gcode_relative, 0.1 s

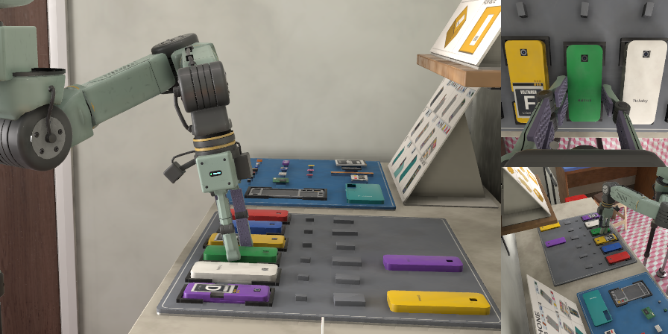R 566 -112 34, 19 -2 -98, -14 -99 -1, 47. Base. Camera 551 -1239 369, 3 98 -19, 100 -3 1

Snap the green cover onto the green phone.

G91 G1 X0.1 Y-0.1 Z-2.9 A0.0 B0.0 C0.0 S41.5
